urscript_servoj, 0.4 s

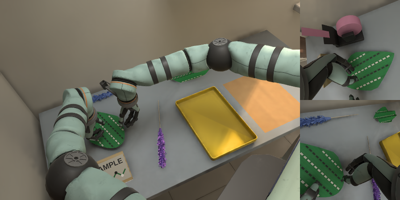R joints 84 19 -74 58 -129 97 -57, 573 17 856, 8 61 -79, -10 -78 -61, 13, tips 13 27 105, 17 53 106, 3 52 105. L joints 96 31 -104 55 -87 75 -66, 620 83 870, 9 -65 -75, 11 -75 66, 14, tips 12 -26 104, 18 -53 106, 3 -53 105. Torso joints 240. Base. Camera 147 282 1569, 46 -44 -77, -76 -65 -8
servoj([1.4680, 0.3385, -1.2959, 1.0081, -2.2445, 1.6892, -1.0023]) # right
rq_move(213) # right
set_thumb([0.013, 0.027, 0.105]) # right
set_index([0.017, 0.053, 0.106]) # right
set_middle([0.003, 0.052, 0.105]) # right
servoj([1.6784, 0.5365, -1.8122, 0.9546, -1.5190, 1.3125, -1.1470]) # left
rq_move(210) # left
set_thumb([0.012, -0.026, 0.104]) # left
set_index([0.018, -0.053, 0.106]) # left
set_middle([0.003, -0.053, 0.105]) # left
set_torso([0.240])
set_base([0.000, 0.000, 0.0000])

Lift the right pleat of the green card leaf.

servoj([1.4284, 0.2925, -1.3072, 0.9408, -2.2506, 1.6325, -1.0053]) # right
set_thumb([0.013, 0.026, 0.105]) # right
servoj([1.6232, 0.4991, -1.8123, 0.9004, -1.5225, 1.2764, -1.1653]) # left
rq_move(211) # left
set_index([0.017, -0.052, 0.105]) # left
set_base([0.000, 0.000, -0.0001])
